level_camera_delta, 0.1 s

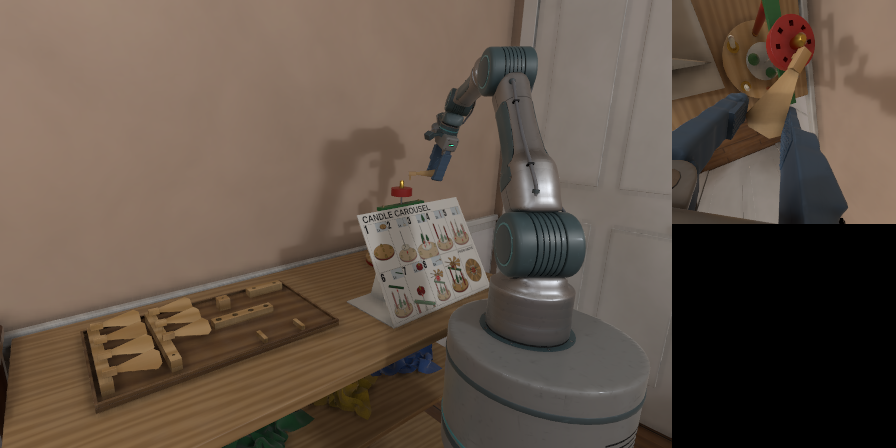R 335 175 1394, -24 93 28, -13 -32 94, 44. Base. Camera 507, 0 25 97, 100 0 0

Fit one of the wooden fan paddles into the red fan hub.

R502518502500501500491 B500500500
